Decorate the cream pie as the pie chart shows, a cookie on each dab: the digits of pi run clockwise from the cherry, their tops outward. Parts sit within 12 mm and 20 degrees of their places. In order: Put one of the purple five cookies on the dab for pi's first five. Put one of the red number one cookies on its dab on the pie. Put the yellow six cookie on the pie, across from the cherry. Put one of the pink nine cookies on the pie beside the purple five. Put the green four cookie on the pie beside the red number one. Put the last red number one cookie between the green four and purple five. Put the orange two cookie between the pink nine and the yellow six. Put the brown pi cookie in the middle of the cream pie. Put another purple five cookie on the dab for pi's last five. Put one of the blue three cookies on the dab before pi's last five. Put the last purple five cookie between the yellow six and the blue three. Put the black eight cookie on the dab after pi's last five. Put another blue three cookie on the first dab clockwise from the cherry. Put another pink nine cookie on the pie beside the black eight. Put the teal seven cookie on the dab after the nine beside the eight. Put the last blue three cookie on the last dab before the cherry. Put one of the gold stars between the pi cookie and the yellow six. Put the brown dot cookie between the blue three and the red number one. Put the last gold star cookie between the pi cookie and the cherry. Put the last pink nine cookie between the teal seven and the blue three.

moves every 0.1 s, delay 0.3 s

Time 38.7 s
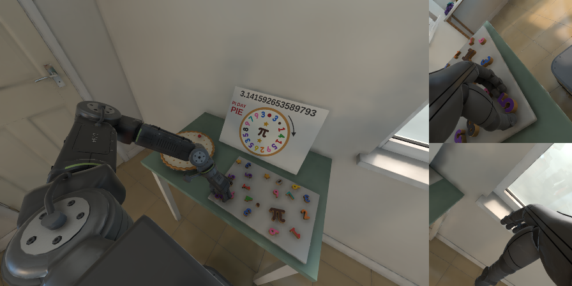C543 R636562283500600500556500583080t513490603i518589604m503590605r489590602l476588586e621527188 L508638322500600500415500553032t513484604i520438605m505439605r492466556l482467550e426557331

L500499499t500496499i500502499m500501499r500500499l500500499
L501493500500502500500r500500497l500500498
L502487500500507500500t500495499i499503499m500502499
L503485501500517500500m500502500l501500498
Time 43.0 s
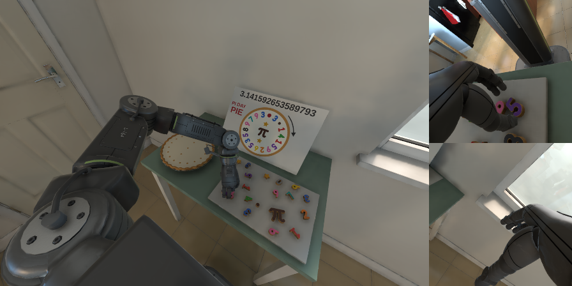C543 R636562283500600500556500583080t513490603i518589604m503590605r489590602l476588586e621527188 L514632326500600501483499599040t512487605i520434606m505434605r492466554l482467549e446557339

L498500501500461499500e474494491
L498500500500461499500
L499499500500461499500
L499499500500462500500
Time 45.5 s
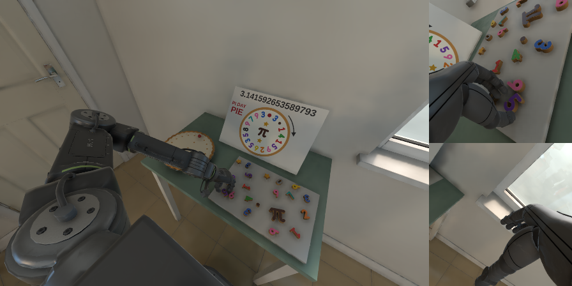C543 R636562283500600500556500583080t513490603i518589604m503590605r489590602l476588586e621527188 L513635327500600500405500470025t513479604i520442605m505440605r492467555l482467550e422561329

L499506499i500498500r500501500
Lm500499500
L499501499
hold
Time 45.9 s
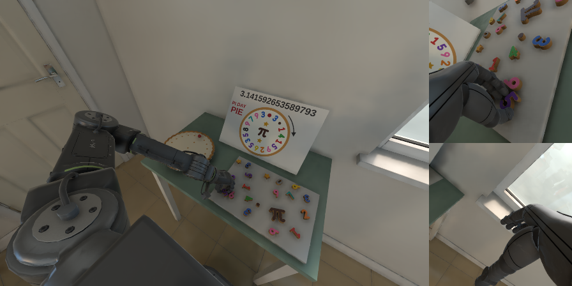C543 R636562283500600500556500583080t513490603i518589604m503590605r489590602l476588586e621527188 L514637327500600500405500469021t513477604i520444605m505442605r491466555l482467550e423562329

hold
Lt500497500i500503500m500502500
Lt500495500i500505500m500504500
Lt500495500i500505500m500504500
Lt500496500i500504500m500505500
Lm500501500
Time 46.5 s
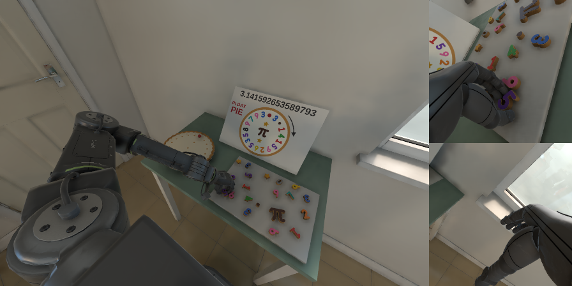C543 R636562283500600500556500583080t513490603i518589604m503590605r489590602l476588586e621527188 L513638327500600500405500469023t513479604i520443605m505443605r492467555l482467550e423563329

Lt501495499i500502499m500501499r500499498l501500498
L499498500r500500497
L498491501t501493498i500504499m500503499
L496481503r500500498l500500498
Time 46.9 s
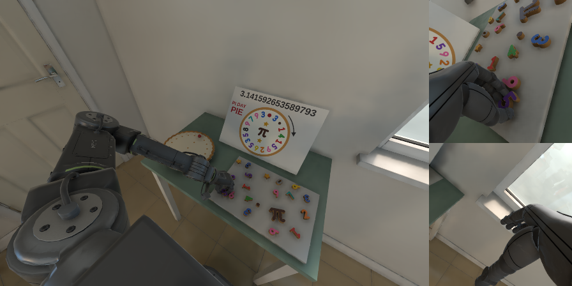C543 R636562283500600500556500583080t513490603i518589604m503590605r489590602l476588586e621527188 L513638327500600500405500469017t513476605i520447606m505446605r492466555l482467550e423563329

L488470511i499504499r500500498l500500498
L479463522500499500500t500495499m500504499
L466465535500498500500r500499498l500499498
L457473545500498500500
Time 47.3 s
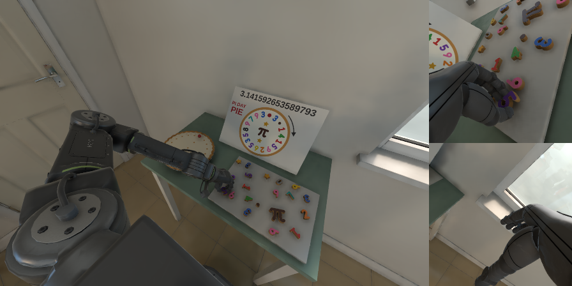C543 R636562283500600500556500583080t513490603i518589604m503590605r489590602l476588586e621527188 L512633329500600500405500469016t513475604i520447605m506446605r492466552l482467547e420560328

L450483551500498500500
L448491554500498500500
L450497552500498500500
L455501546
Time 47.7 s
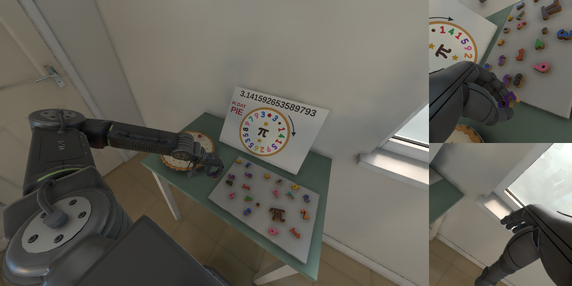C543 R636562283500600500556500583080t513490603i518589604m503590605r489590602l476588586e621527188 L501623341500600500406500467016t513476605i520448605m506446605r492466550l482466546e411555321

L466506535501499500500
L476509524
L487507513
hold
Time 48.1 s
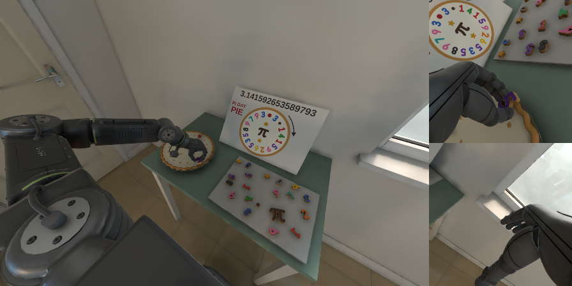C543 R636562283500600500556500583080t513490603i518589604m503590605r489590602l476588586e621527188 L485622358501600499406500465016t513476605i520448605m506447605r492466550l482466545e404554313

hold
hold
hold
hold
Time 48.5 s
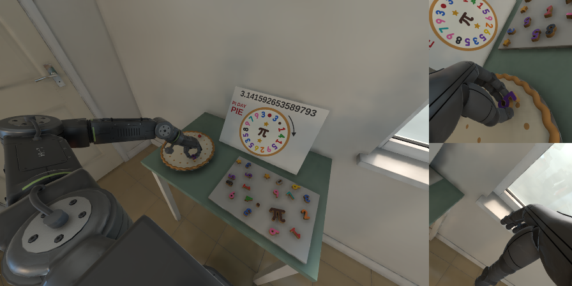C543 R636562283500600500556500583080t513490603i518589604m503590605r489590602l476588586e621527188 L480625363501600500407500464016t513476605i520448605m506447605r492466550l482466545e404554313

L500500498
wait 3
L501505499500498501500
L501510499500496501500t501493498m499502499
L501512499500496501500
L501511499500497500500
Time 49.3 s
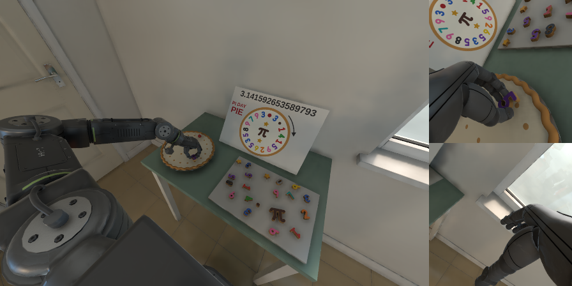C543 R636562283500600500556500583080t513490603i518589604m503590605r489590602l476588586e621527188 L480625363500600500407500465016t513476605i520448605m506447605r492466550l482466545e404554313

L500508499
L500506499
hold
hold
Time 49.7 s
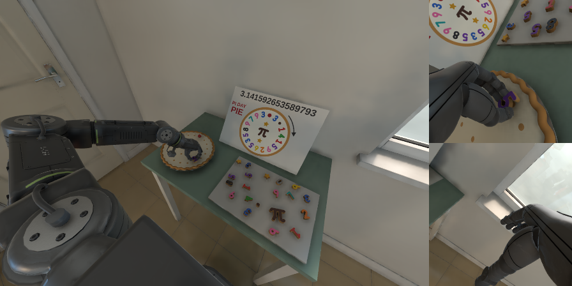C543 R636562283500600500556500583080t513490603i518589604m503590605r489590602l476588586e621527188 L480629363499600500408499461016t513475604i520447605m505446605r492466550l482466545e405555314

hold
hold
Lt500497500i500501500m500501500
L500498499t500500501i500501500m500501500
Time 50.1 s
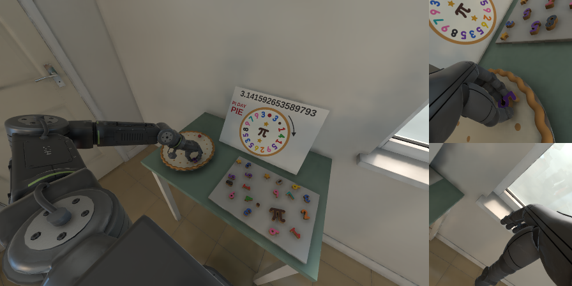C543 R636562283500600500556500583080t513490603i518589604m503590605r489590602l476588586e621527188 L480630363500600500408500460016t513475604i520447605m505446605r492466550l482466545e405555314

Lt500501500i500499500m500499500
L500497499t500501500i500498500m500498500
Lt500502499i500497500m500497500
L500497499t500503500i500497500m500497500
L500494499t500504500i500496500m500497500r500500502l500500501
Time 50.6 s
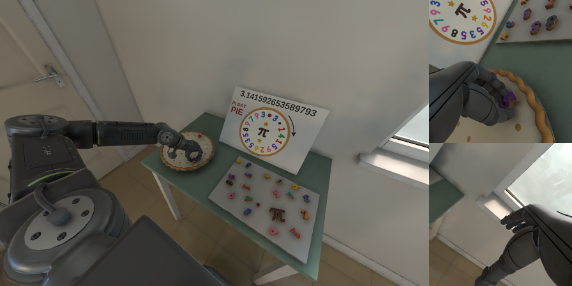C543 R636562283500600500556500583080t513490603i518589604m503590605r489590602l476588586e621527188 L481630363500600500408500460018t513477605i520446605m505445605r492466550l482466545e405555314

L499490499r500501502l500501502
L499486499m500498500r500501503l500501503
L501483498500499500500i500499500l500501503
L511484493500496500500r500500502
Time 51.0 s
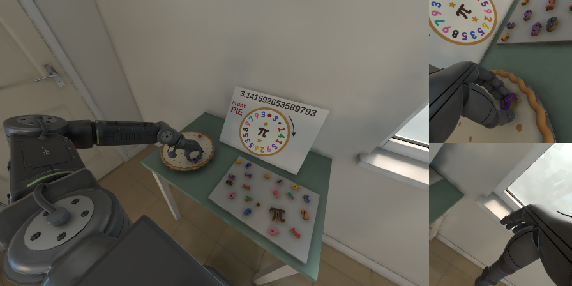C543 R636562283500600500556500583080t513490603i518589604m503590605r489590602l476588586e621527188 L481628363500600500408500460026t512480605i520442605m505442605r492466551l482466546e404555314

L524486487500493500500r500500502
L539491479500490500500l500500501
L550494473500487500500e521499524
L558497468500485500500r500500501e532500532
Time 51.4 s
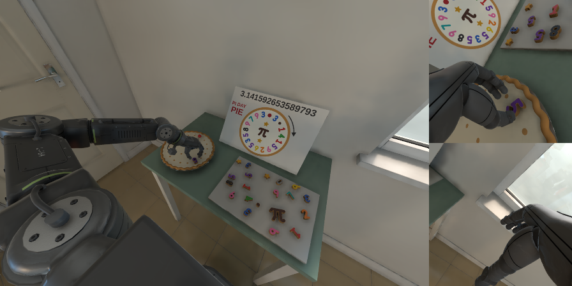C543 R636562283500600500556500583080t513490603i518589604m503590605r489590602l476588586e621527188 L484623361499600500410499457027t512481605i520441605m505440605r492467554l482467549e404554313

L562498466500484499500e542500537
L563499466501484499500e551504539
L563498466501483499500e560507539
L563501465501483499500e570510537
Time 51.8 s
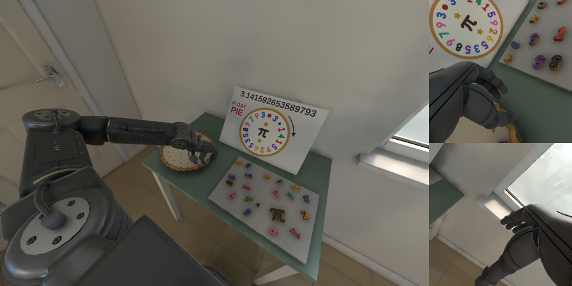C543 R636562283500600500556500583080t513490603i518589604m503590605r489590602l476588586e621527188 L502622351498600499418498443028t512481605i520441605m505440605r492467555l482467550e414554323

L561505466500483499500e575512532
L554513469500485499500e573517523
L544521475500487499500e564520514
L530524482500490499500
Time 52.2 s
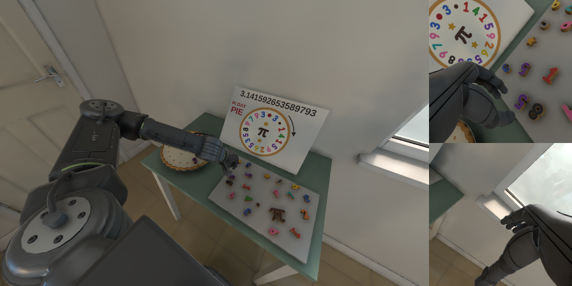C543 R636562283500600500556500583080t513490603i518589604m503590605r489590602l476588586e621527188 L521622341499600500429499430028t512481605i520441605m505440605r492467555l482467550e430556333

L516522489500492499500
L506514495
L501507498
hold
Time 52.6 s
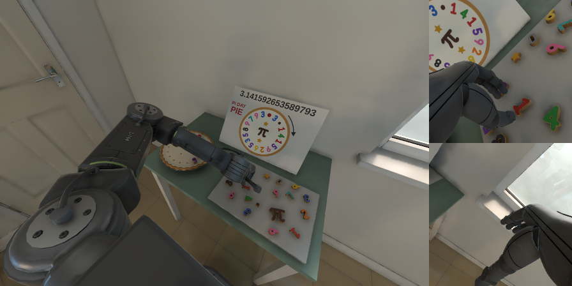C543 R636562283500600500556500583080t513490603i518589604m503590605r489590602l476588586e620527188 L536629333499600500440499420028t512481605i520441605m505440605r492467555l482467550e452562340

hold
hold
hold
hold
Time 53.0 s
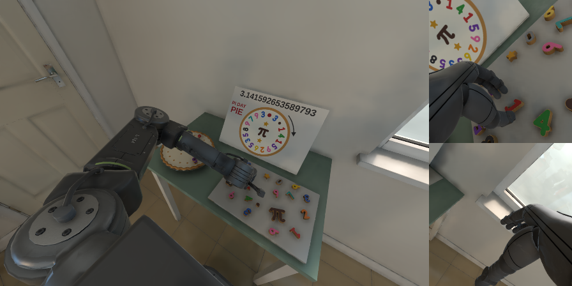C543 R636562283500600500556500583080t513490603i518589604m503590605r489590602l476588586e621527188 L537632332500600500443500418028t512481605i520441605m505440605r492467555l482467550e456565340

L498499501
hold
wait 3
L499505500t500498500i500501500m500501500
L499511500t501493498i500503499m500503499r500499499l501500499
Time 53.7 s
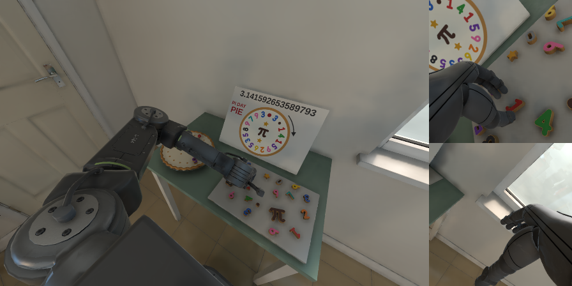C543 R636562283500600500556500583080t513490603i518589604m503590605r489590602l476588586e621527188 L537632333500600500443500418028t512481605i520441605m505440605r492467555l482467550e455565340

L499514499501501499500t500497500i500503500m500502500r499500500l501500500
L499513500t500497500
L499510500t500494499i500503500m500502500r500500499l500500499
L499507500500500500500t500499500i500501500m500501500r500500501l500500501
Lt500502500i500499500
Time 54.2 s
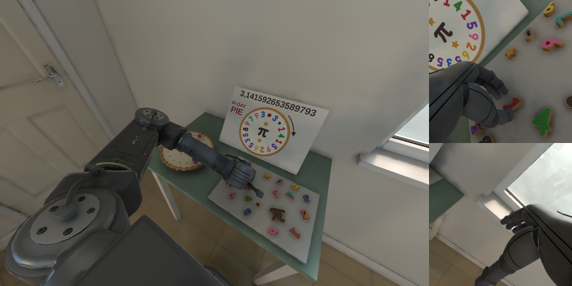C543 R636562283500600500556500583080t513490603i518589604m503590605r489590602l476588586e621527188 L537635333500600500442500418021t513476604i520443605m505442605r492466555l482467549e455567339

Lr500500501l500500501
Li500499500
hold
hold
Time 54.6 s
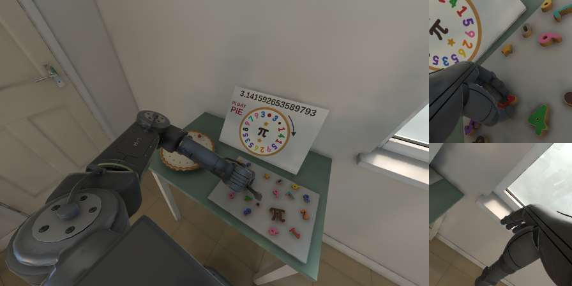C543 R636562283500600500556500583080t513490603i518589604m503590605r489590602l476588586e621527188 L537638333500600500442500418019t513476604i520444605m505443605r492467556l482467550e456569339

Lt500496500i500505500m500504500
hold
Lt500496500i500505500m500504500
Lt500496500i500505500m500505500
hold
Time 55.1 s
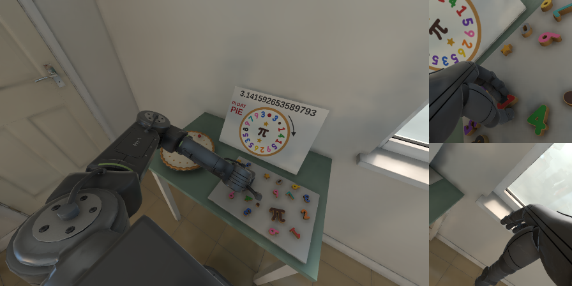C543 R636562283500600500556500583080t513490603i518589604m503590605r489590602l476588586e621527188 L537638333500600500442500418018t513476604i520446605m505445605r492466556l482467550e456569339

Lt500497500m500504500
Lt500498499m500500499
Lt500495498i499502499m500501499r500500498l500500498
L498495500
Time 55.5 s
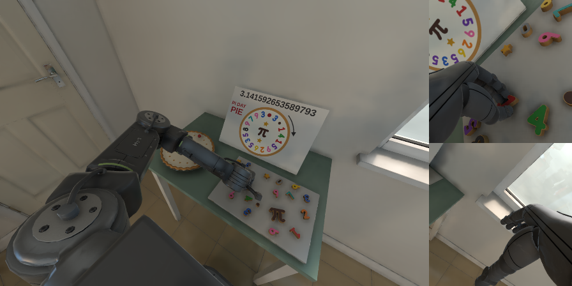C543 R636562283500600500556500583080t513490603i518589604m503590605r489590602l476588586e621527188 L537638333500600500442500418010t513473605i520451606m505450605r492466556l482467550e456569339

L497486502t501494499i500503499m500503499r500500497l501500498
L490477510500497500500m500504499l501500498
L480470522500492500500r500500498e478478501
L468470536500487500500m500503499r500500498l500500498
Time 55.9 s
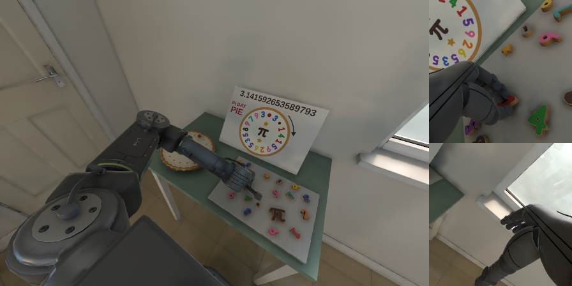C543 R636562283500600500556500583080t513490603i518589604m503590605r489590602l476588586e621527188 L537636333500600500442500419009t513472604i520451605m505449605r492466554l482467549e455568339

L458474547500484500500i499503499
L452479554500483500500
L449483558500482500500
L448487559500482500500t500494498r500499499l500499499e463487487
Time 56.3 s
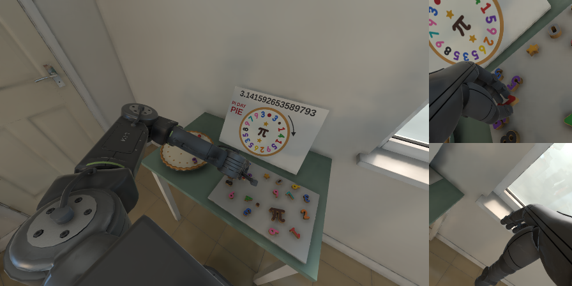C543 R636562283500600500556500583080t513490603i518589604m503590605r489590602l476588586e621527188 L529628342500600500451500413009t513472604i520451605m505450605r492467552l482467547e448562339

L447492559500482500500
L449497557501482500500
L452500553501483501500
L460504544501486501500
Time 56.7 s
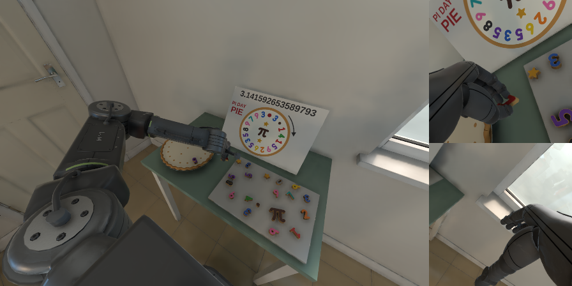C543 R636562283500600500556500583080t513490603i518589604m503590605r489590602l476588586e621527188 L512623362500600500470500405009t513472604i520451605m505450605r492466551l482467546e433558335

L471508532501489501500
L482509519501493500500
L491506509
hold
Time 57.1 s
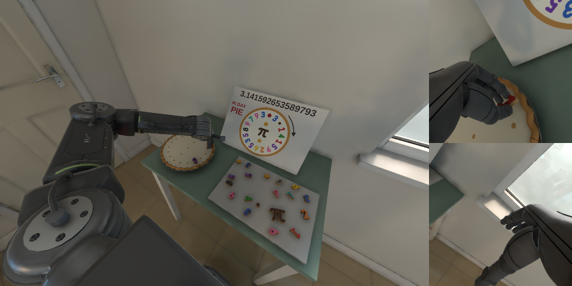C543 R636562283500600500556500583080t513490603i518589604m503590605r489590602l476588586e621527188 L496624380500600500490500401009t513472604i520451605m505450605r492466550l482466545e425557331

hold
L500499499
hold
hold
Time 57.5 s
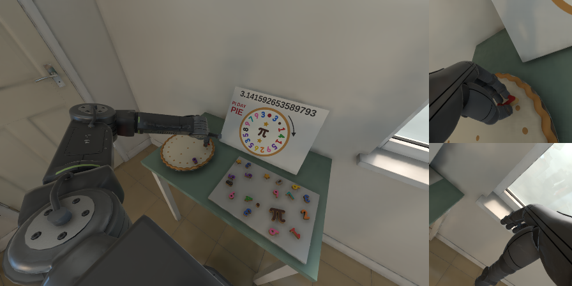C543 R636562283500600500556500583080t513490603i518589604m503590605r489590602l476588586e621527188 L493625383500600500493500400009t513472604i520451605m505450605r492466550l482466545e425557331

hold
hold
L501499498
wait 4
L499505500499498500500
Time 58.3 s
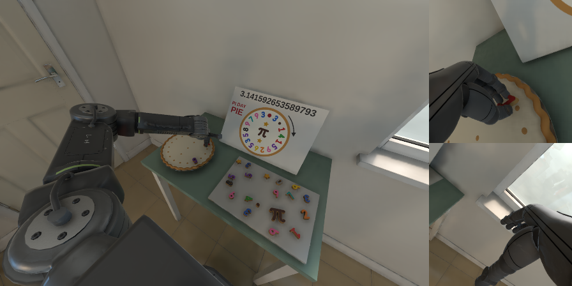C543 R636562283500600500556500583080t513490603i518589604m503590605r489590602l476588586e621527188 L494625383500600501493501400009t513472604i520451605m505450605r492466550l482466545e425557331

L498510501499497500500
L498513501500497500500
L499511500500498500500
L499509499
L499506499
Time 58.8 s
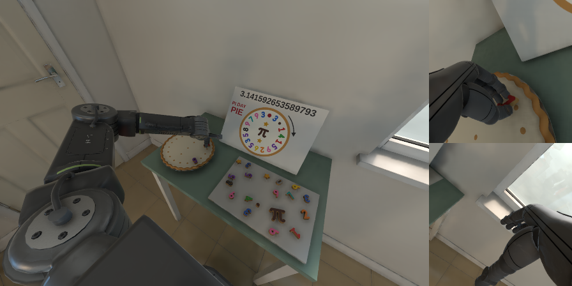C543 R636562283500600500556500583080t513490603i518589604m503590605r489590602l476588586e621527188 L494627383500600500495500400009t513472604i520451605m505450605r492466550l482466545e426558331

hold
hold
hold
Lt500496499i500502499m500502499
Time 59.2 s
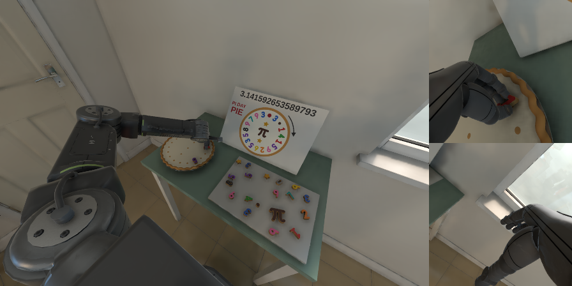C543 R636562283500600500556500583080t513490603i518589604m503590605r489590602l476588586e621527188 L493630383500600500497500400009t513472604i520451605m505450605r492466550l482466545e427559331

L500498499t500499500i500501500m500501500
Lt500501500i500499500m500499500
L500497499t500501500i500498500
Lt500502500i500498500m500498500
L499497499t500502500i500497500m500497500e503496502
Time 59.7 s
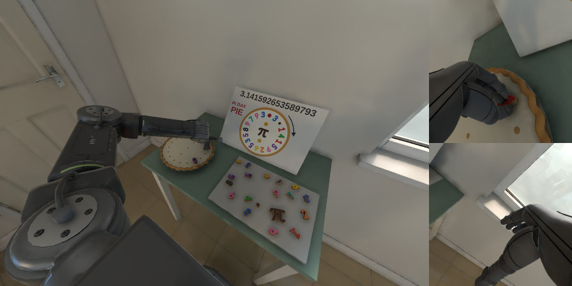C543 R636562283500600500556500583080t513490603i518589604m503590605r489590602l476588586e621527188 L494631383500600500497500400009t513472604i520451605m505450605r492466550l482466545e427559331

L499494499t500506500i500493500m500494500r500500501l500500501
L499490499t500506500i500492500m500493500r500500502
L499486500t500505500
L501483498r500500502l500500501
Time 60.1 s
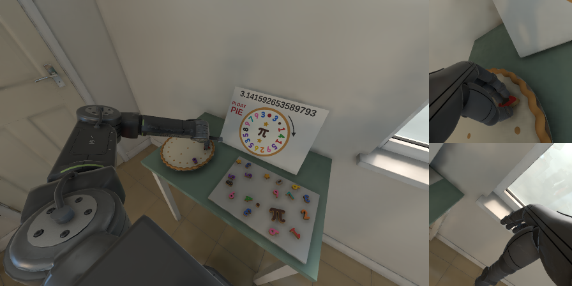C543 R636562283500600500556500583080t513490603i518589604m503590605r489590602l476588586e621527188 L494630383500600500497500400013t513474604i520449605m505448605r492466550l482466545e427559332

L512483493500499500500r500500502l500500501
L525486485l500500501
L541491477500498500500r500500502l500500501
L553495471500498500500l500500501
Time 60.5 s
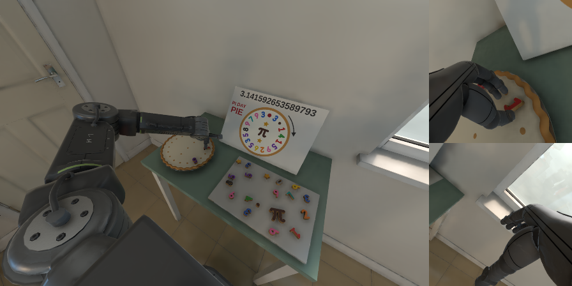C543 R636562283500600500556500583080t513490603i518589604m503590605r489590602l476588586e621527188 L494625383500600500497500400027t512480604i520441605m505441605r492466552l482466547e426557331

L561498466500498500500r500500502l501501503e554495520
Re501502501 L564499464500498500500e564484519
Re501501502 L565498463500497500500e573474516
L565498463500497500500e579468509
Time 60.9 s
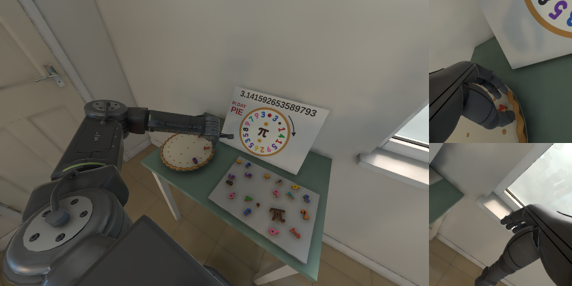C543 R636562283500600500556500583080t513490603i518589604m503590605r489590602l476588586e621527188 L508622375500600500499500400027t512480604i520441605m505441605r492466555l482466548e438557337

L564499463500497500500e583466501
L564498464e587465491
L564498464500498500500e586470482
L564498464500497500500e581478475
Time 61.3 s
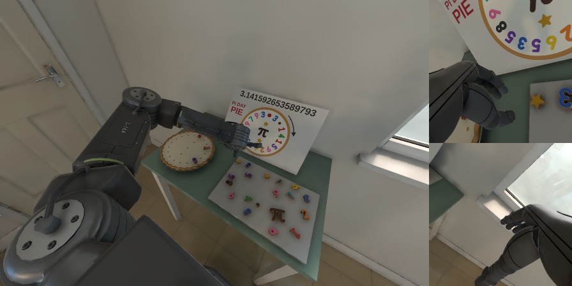C543 R636562283500600500556500583080t513490603i518589604m503590605r489590602l476588586e621527188 L531622363500600499502499400027t512480604i520441605m505441605r492466556l482467550e465547341

L564498464e574490471
L564499463500497499500e569503468
L564501463e563513466
L563505464500498499500e555526466
